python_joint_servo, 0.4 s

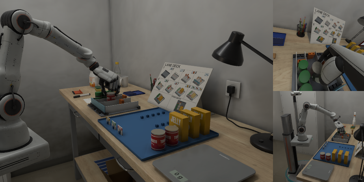R joints -14 10 109 -57 50 85, 668 54 90, 16 13 -98, 61 -79 0, 31, tips 21 31 177, 21 101 178, 9 64 89, -14 61 80, -31 59 73. Torso joints 475. Base. Camera -159 -1023 423, 68 70 -23, 71 -70 -2
arm.servo_j([-0.236, 0.181, 1.896, -1.001, 0.878, 1.479])
arm.gripper.move(0.031)
arm.move_thumb(0.021, 0.031, 0.177)
arm.move_index(0.021, 0.101, 0.178)
arm.move_middle(0.009, 0.064, 0.089)
arm.move_ring(-0.014, 0.061, 0.080)
arm.move_little(-0.031, 0.059, 0.073)
torso.move(0.475)
base.move(0.000, 0.000, 0.000)

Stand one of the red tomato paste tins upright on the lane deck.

arm.servo_j([-0.236, 0.196, 1.914, -1.019, 0.850, 1.524])
arm.gripper.move(0.016)
arm.move_thumb(0.023, 0.049, 0.173)
arm.move_index(0.024, 0.084, 0.175)
arm.move_ring(-0.015, 0.061, 0.079)
arm.move_little(-0.030, 0.059, 0.073)
